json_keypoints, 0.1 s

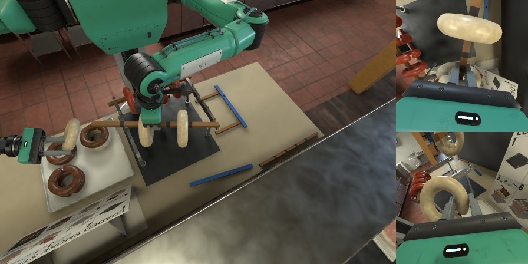R 460 -357 225, 30 91 -30, 91 -36 -18, 32. L 569 -61 338, 0 1 -100, 91 -42 0, 13. Base. Camera 885 -121 864, -39 27 -88, 45 89 7
{"right": {"points": [424.4, -466.0, 261.2, 436.7, -347.9, 229.9, 484.2, -366.7, 220.5]}, "left": {"points": [569.1, -61.8, 457.9, 584.2, -67.8, 337.9, 554.2, -54.1, 338.0]}, "base": [0.0, 0.0, 0.000]}

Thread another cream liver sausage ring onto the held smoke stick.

{"right": {"points": [439.8, -438.9, 265.4, 463.4, -319.3, 266.4, 502.6, -334.7, 257.1]}, "left": {"points": [568.7, -62.0, 459.8, 578.1, -65.0, 339.8, 559.9, -56.7, 339.8]}, "base": [0.1, 0.0, 0.000]}
